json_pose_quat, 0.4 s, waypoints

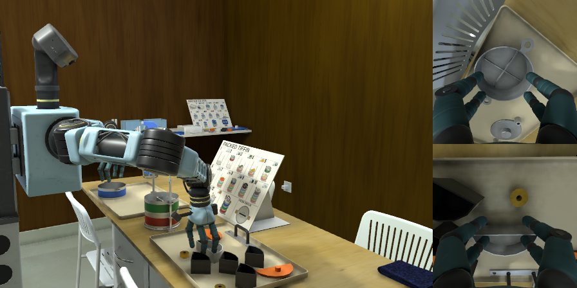R 411 -293 36, 7 0 -100, 6 100 0, 54, tips 19 -35 131, 19 35 131, -19 35 131, -19 -34 131. L 386 467 93, 0 0 -100, 84 54 0, 66, tips 19 41 131, 19 -41 131, -19 -41 131, -19 41 131. Base. Camera -167 -1255 524, 54 83 -16, 84 -54 1
{"right": {"position": [0.411, -0.293, 0.036], "rotation": [0.034, 0.030, 0.999, -0.001], "gripper": 0.054, "thumb": [0.019, -0.035, 0.131], "index": [0.019, 0.035, 0.131], "middle": [-0.019, 0.035, 0.131], "ring": [-0.019, -0.034, 0.131]}, "left": {"position": [0.386, 0.467, 0.093], "rotation": [0.000, 0.479, 0.878, 0.000], "gripper": 0.066, "thumb": [0.019, 0.041, 0.131], "index": [0.019, -0.041, 0.131], "middle": [-0.019, -0.041, 0.131], "ring": [-0.019, 0.041, 0.131]}, "base": [0.000, 0.000, 0.000]}

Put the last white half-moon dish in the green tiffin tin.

{"right": {"position": [0.411, -0.293, 0.033], "rotation": [0.035, 0.030, 0.999, -0.001], "thumb": [0.019, -0.036, 0.131], "ring": [-0.019, -0.035, 0.131]}, "left": {"position": [0.386, 0.467, 0.094], "middle": [-0.019, -0.040, 0.131], "ring": [-0.019, 0.042, 0.131]}}
